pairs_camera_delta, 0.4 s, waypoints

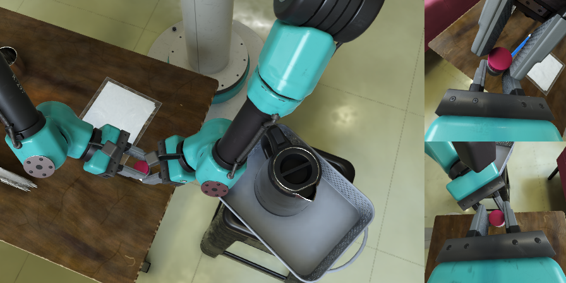R -151 50 823, 80 40 44, -26 90 -34, 30. L -137 66 872, -81 33 49, -16 -92 35, 32. Camera 990, 0 -35 -94

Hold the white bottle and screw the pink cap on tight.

R: position x=+0 y=+1 z=-1 rotation rx=+0.1 ry=+6.4 rz=+16.7 grip=-8 | L: position x=-3 y=-5 z=+0 rotation rx=-0.6 ry=-7.0 rz=-16.6 grip=-10
